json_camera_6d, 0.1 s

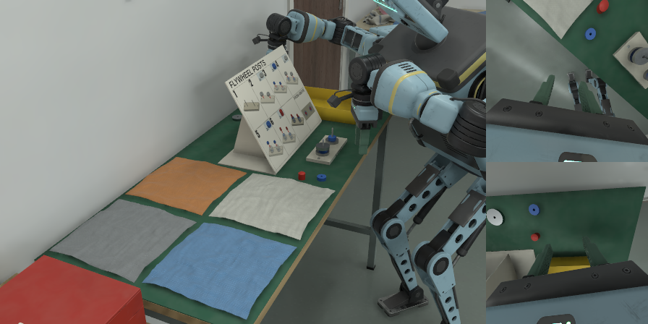R 113 -316 1960, -8 86 50, 29 -46 84, 58. L 313 -45 1364, 3 89 46, 2 -46 89, 47. Base. Camera 721, -4 -89 -46
{"right": {"position": [0.113, -0.316, 1.960], "rotation": [-0.954, -0.209, 0.216, 0.290, -0.457, 0.841], "gripper": 0.058}, "left": {"position": [0.313, -0.045, 1.364], "rotation": [-0.999, 0.019, 0.027, 0.015, -0.461, 0.887], "gripper": 0.047}, "base": [0.000, 0.000, 0.000]}

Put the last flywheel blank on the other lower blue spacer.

{"right": {"position": [0.109, -0.311, 1.960], "rotation": [-0.951, -0.213, 0.223, 0.298, -0.456, 0.839], "gripper": 0.058}, "left": {"position": [0.313, -0.045, 1.364], "rotation": [-0.999, 0.019, 0.027, 0.015, -0.461, 0.887], "gripper": 0.047}, "base": [0.000, 0.000, 0.000]}
